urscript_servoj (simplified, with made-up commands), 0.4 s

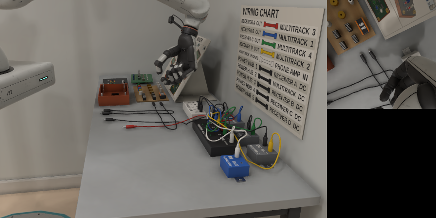R joints -39 66 46 -38 110 -41, 507 369 145, -60 -62 -50, 35 36 -87, 4, tips 25 48 155, 25 85 157, 9 62 106, -14 57 94, -30 56 84. Torso joints 589. Base. Camera 754 -726 422, -20 92 -34, 98 21 0
servoj([-0.6830, 1.1568, 0.8082, -0.6607, 1.9127, -0.7230])
rq_move(247)
set_thumb([0.025, 0.048, 0.155])
set_index([0.025, 0.085, 0.157])
set_middle([0.009, 0.062, 0.106])
set_ring([-0.014, 0.057, 0.094])
set_little([-0.030, 0.056, 0.084])
set_torso([0.589])
set_base([0.000, 0.000, 0.0000])

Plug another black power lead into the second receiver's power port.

servoj([-0.5243, 1.1723, 0.8871, -0.1995, 1.8071, -0.9000])
set_thumb([0.025, 0.047, 0.155])
set_middle([0.008, 0.062, 0.106])
set_ring([-0.014, 0.057, 0.093])
set_little([-0.030, 0.056, 0.085])
set_base([0.000, 0.000, -0.0002])
